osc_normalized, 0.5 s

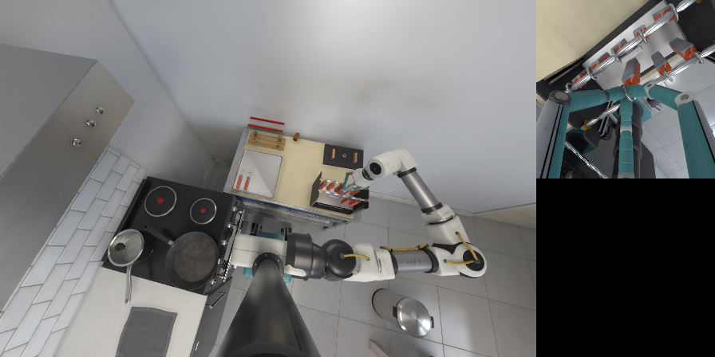R 366 -345 260, 1 8 -100, -95 -32 -4, 0, tips 0 -5 199, 5 1 199, -4 3 199. Camera 30 -4 1133, 36 6 -93, 14 -99 -1

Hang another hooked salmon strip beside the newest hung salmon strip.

[-0.006, -0.014, -0.030, 0.000, 0.000, 0.000, 1.00, 0.000, 0.000, 0.000, 0.000, 0.000, 0.000, 0.000, 0.000, 0.000]
